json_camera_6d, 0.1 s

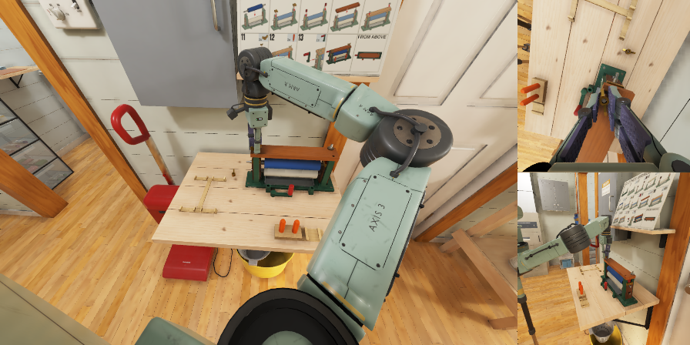R -9 -90 600, 0 73 68, -24 -66 71, 14. Base. Head 21 43. Camera 539, 0 -73 -69
{"arm": {"position": [-0.009, -0.090, 0.600], "rotation": [-0.970, 0.162, -0.179, -0.242, -0.663, 0.709], "gripper": 0.014}, "base": [0.000, 0.000, 0.000], "head": [0.369, 0.758]}

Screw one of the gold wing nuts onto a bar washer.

{"arm": {"position": [-0.009, -0.091, 0.601], "rotation": [-0.968, -0.169, 0.185, 0.251, -0.668, 0.701], "gripper": 0.012}, "base": [0.000, 0.000, 0.000], "head": [0.367, 0.756]}
